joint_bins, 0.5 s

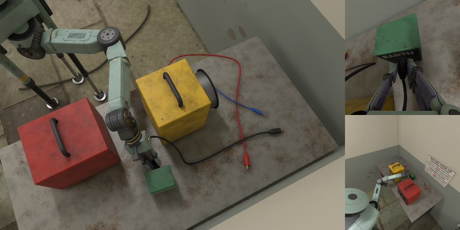R joints -38 98 82 82 107 69 -7, 951 -58 65, 61 -8 -79, -54 -77 -34, 22. Torso joints 565. Base. Camera 1130 -141 1082, -23 26 -94, 78 63 -1

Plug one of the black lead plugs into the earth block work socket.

128 128 128 129 128 128 128 74 128 128 128 128
